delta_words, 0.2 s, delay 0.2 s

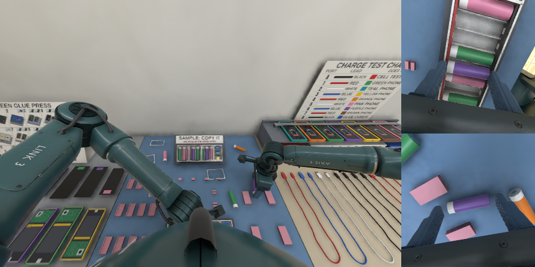R 231 537 278, 0 100 0, 24 0 97, 80. L -34 519 109, 0 100 1, 2 1 -100, 64. Base. Head 0 41. Camera 564, 0 66 75, 100 0 0

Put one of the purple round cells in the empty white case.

R right 0 close 18 L right 0 tipaway 0 open 15 B500500500 E500500
